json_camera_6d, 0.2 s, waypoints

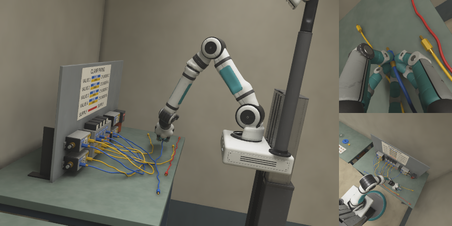R -37 141 1993, -10 51 85, -12 85 -52, 4, tips 0 -20 142, 11 -5 146, 5 2 142, -4 3 143, -11 -3 145. Base. Camera 565, 15 -97 -19
{"arm": {"position": [-0.037, 0.141, 1.993], "rotation": [0.988, 0.151, 0.023, -0.117, 0.846, -0.520], "gripper": 0.004, "thumb": [0.000, -0.020, 0.142], "index": [0.011, -0.005, 0.146], "middle": [0.005, 0.002, 0.142], "ring": [-0.004, 0.003, 0.143], "little": [-0.011, -0.003, 0.145]}, "base": [0.000, 0.000, 0.000]}

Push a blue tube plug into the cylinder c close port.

{"arm": {"position": [-0.032, 0.112, 1.988], "rotation": [0.989, 0.149, 0.022, -0.115, 0.840, -0.531], "gripper": 0.025, "thumb": [0.000, 0.002, 0.127], "index": [-0.028, 0.009, 0.107], "middle": [-0.018, -0.024, 0.108], "ring": [0.017, -0.023, 0.109], "little": [0.028, 0.008, 0.107]}, "base": [0.000, 0.000, -0.001]}
